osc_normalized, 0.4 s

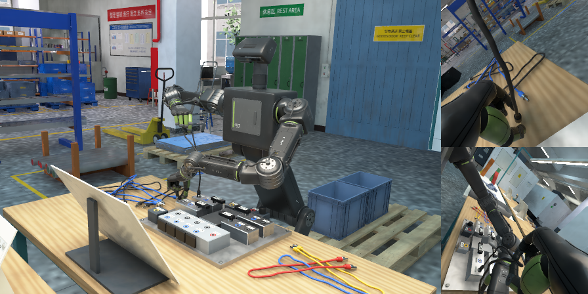R 299 -140 284, 15 40 -91, 35 84 42, 0, tips 18 36 106, 19 53 108, 6 45 63, -10 43 56, -22 41 51. L 361 -110 37, -7 -13 -99, 8 99 -14, 16, tips 15 -26 125, 15 -69 126, 7 -44 74, -10 -40 66, -21 -39 60. Base. Camera 1358 1113 612, -69 -69 -23, -71 70 3

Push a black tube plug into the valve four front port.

[0.000, 0.000, 0.000, 0.000, 0.000, 0.000, 1.00, 0.000, 0.000, 0.000, 0.000, 0.000, 0.000, 0.000, 0.000, 0.000, 0.000, 0.000, 0.000, 0.000, 0.000, 0.000, 0.010, 0.019, -0.012, -0.002, -0.005, 0.000, 0.84, 0.001, -0.031, 0.000, 0.001, 0.037, 0.000, 0.000, 0.000, 0.000, 0.000, 0.000, 0.000, 0.000, 0.000, 0.000, 0.000, 0.000, 0.000]
